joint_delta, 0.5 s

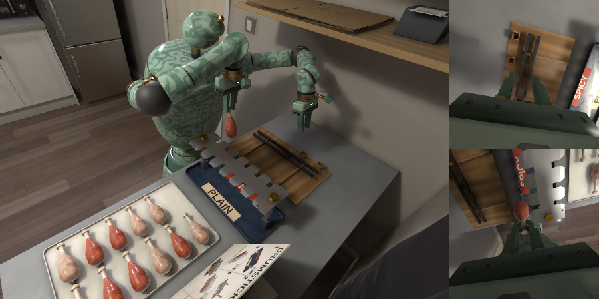R joints 128 20 -76 108 -107 130 48, 370 -46 309, 0 -1 -100, -3 -100 1, 21. L joints 120 49 -96 106 -121 104 24, 544 232 196, 26 -1 -97, -2 -100 0, 36. Torso joints 243. Base. Camera 865 -545 754, -52 52 -68, 66 75 6

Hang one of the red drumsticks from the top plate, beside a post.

R370512458608429397613496 L500501500500500500500500 B500500500
